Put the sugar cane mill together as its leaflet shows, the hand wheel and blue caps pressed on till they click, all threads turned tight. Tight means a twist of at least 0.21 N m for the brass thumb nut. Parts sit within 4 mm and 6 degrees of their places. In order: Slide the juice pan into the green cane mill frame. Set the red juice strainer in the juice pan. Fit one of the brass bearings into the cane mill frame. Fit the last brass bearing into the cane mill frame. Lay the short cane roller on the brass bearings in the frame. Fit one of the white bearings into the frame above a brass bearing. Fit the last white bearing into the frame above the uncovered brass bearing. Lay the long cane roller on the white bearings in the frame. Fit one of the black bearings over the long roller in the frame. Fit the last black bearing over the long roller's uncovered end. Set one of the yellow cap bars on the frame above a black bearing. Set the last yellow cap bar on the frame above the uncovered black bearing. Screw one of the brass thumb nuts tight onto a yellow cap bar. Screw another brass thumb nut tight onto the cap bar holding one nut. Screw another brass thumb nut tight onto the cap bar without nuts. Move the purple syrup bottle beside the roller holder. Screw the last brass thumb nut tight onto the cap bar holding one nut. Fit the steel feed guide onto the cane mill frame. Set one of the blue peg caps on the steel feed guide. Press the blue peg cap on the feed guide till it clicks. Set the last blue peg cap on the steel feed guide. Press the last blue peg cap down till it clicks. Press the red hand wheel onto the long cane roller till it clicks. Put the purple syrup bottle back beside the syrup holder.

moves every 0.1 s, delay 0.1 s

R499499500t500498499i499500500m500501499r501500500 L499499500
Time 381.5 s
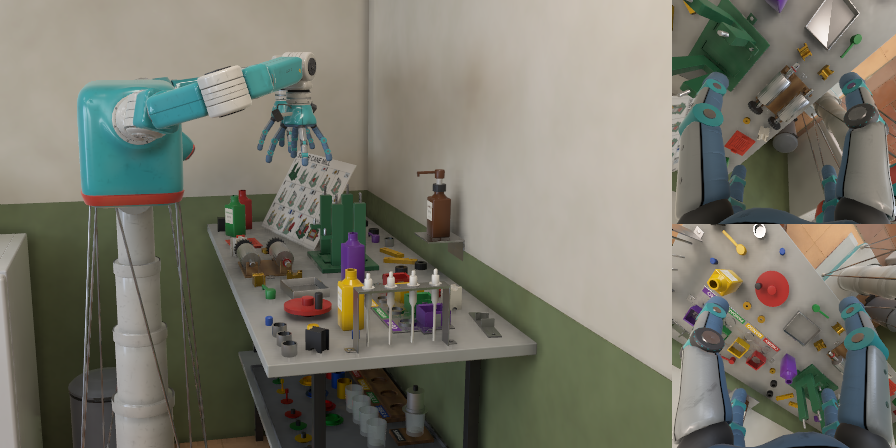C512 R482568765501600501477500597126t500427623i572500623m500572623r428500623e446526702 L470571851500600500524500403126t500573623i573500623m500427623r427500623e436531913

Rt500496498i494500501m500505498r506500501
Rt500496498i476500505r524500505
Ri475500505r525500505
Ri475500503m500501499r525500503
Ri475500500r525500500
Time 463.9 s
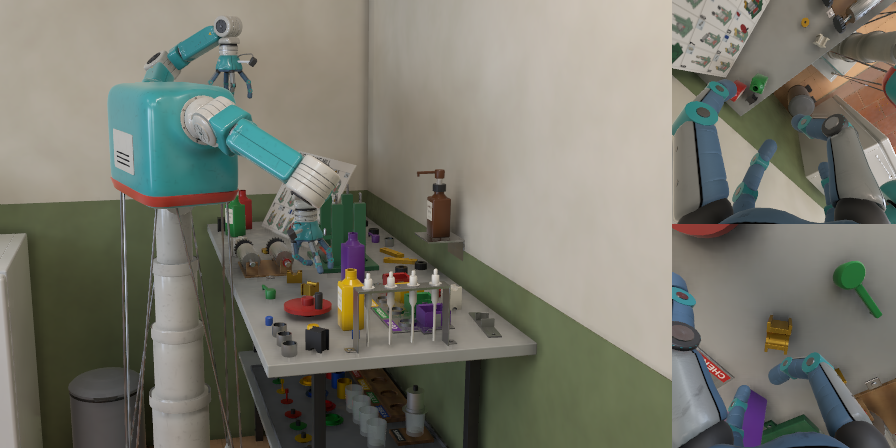C512 R484645800507600497477504597126t500403607i490500606m500596608r435500623e489583731 L419542944500600500537500407026t500520623i565500623m500480623r434500623e361522971

R492504504499544483500
R493503504501540483500
R495502503501531486500
R496501501501521490500
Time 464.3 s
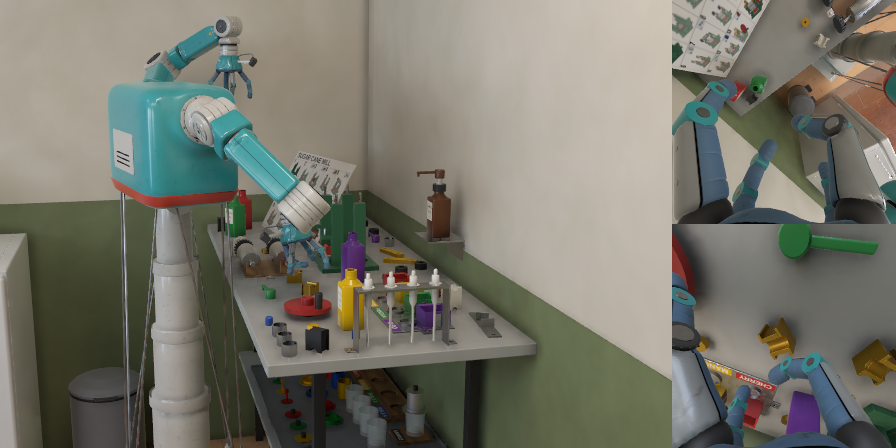C512 R482647801525596486539503592126t500403607i490500606m500596608r435500623e483597738 L419542944500600500537500407026t500520623i565500623m500480623r434500623e361522971

R498500500500510495500
R499500500500503499500
hold
hold
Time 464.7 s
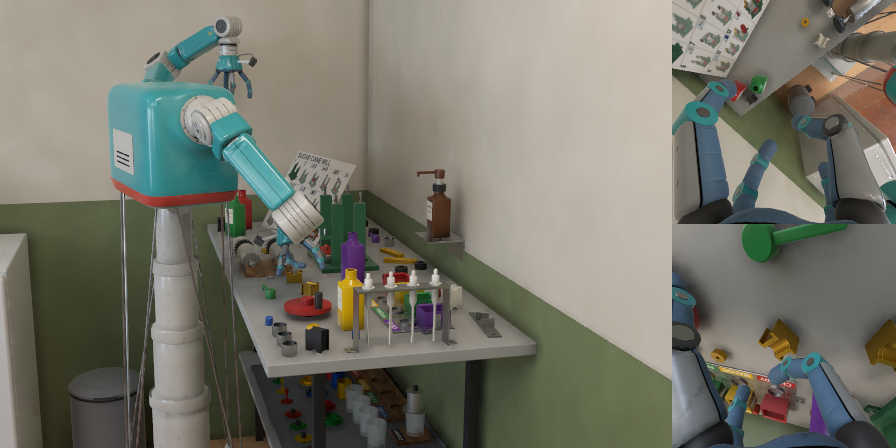C512 R482648801529594483551500586126t500402607i490500606m500596608r435500623e482600740 L419542944500600500537500407026t500520623i565500623m500480623r434500623e361522971

R498503500t500496497
R497509501
R496515501t500496497
R496519501500501500500t500499499
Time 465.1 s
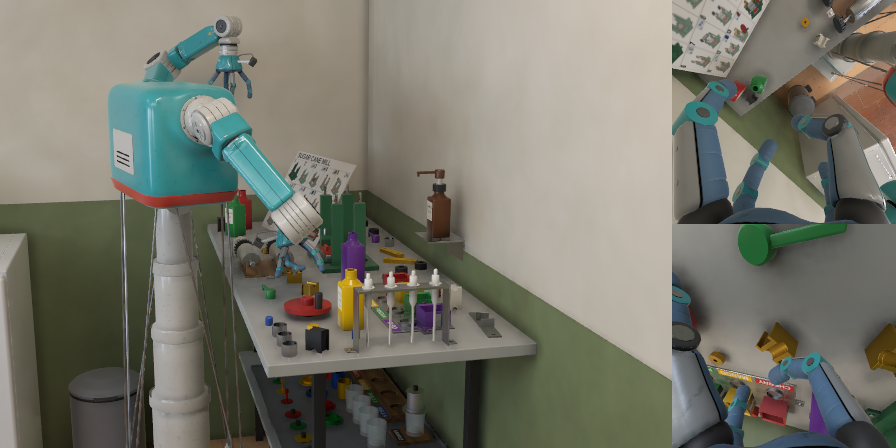C512 R481650802529594482551500586126t500399604i490500606m500596608r435500623e480601740 L419542944500600500537500407026t500520623i565500623m500480623r434500623e361522971

R497522501t500501501
R498521500t500499499
R500515499
R502509498t500500499
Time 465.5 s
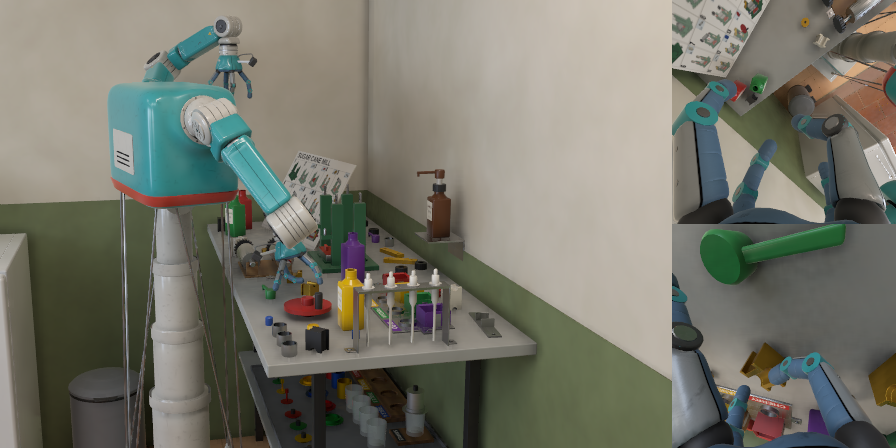C512 R480660802529594482552501585126t500399604i490500606m500596608r435500623e478603740 L419542944500600500537500407026t500520623i565500623m500480623r434500623e361522971

R503504498
Rt500501501
R501499499t500502501
hold
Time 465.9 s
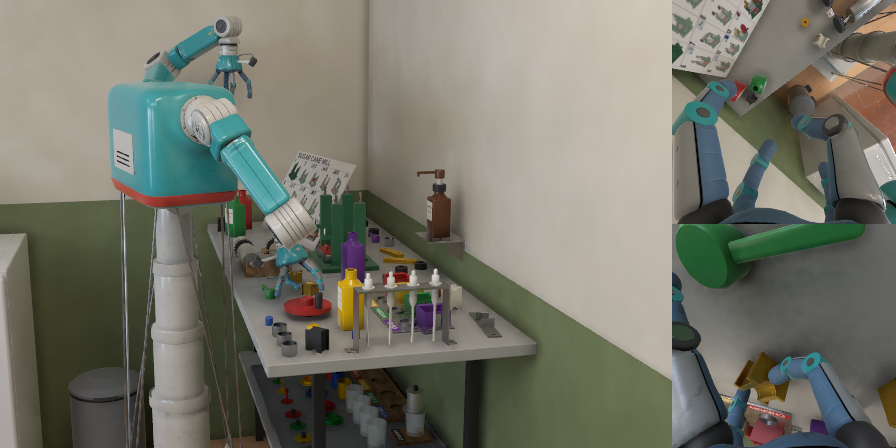C512 R481662801529594482552500585126t500400605i490500606m500596608r435500623e478603740 L419542944500600500537500407026t500520623i565500623m500480623r434500623e361522971

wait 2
Rr510500502
Rr513500503
Rr513500502
Rr513500502
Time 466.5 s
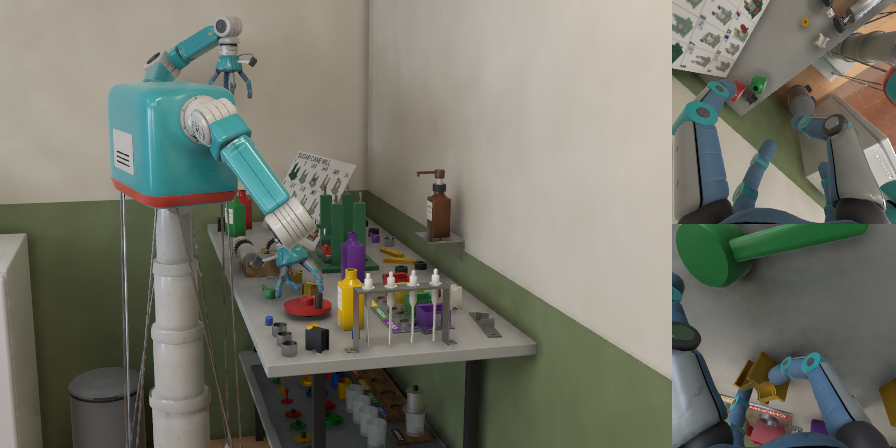C512 R481662801529594482552500585126t500402606i490500606m500596608r446500626e478603740 L419542944500600500537500407026t500520623i565500623m500480623r434500623e361522971

Rr511500501
Rr509500500
hold
Rr507500499
Rr509500499
Ri499500499
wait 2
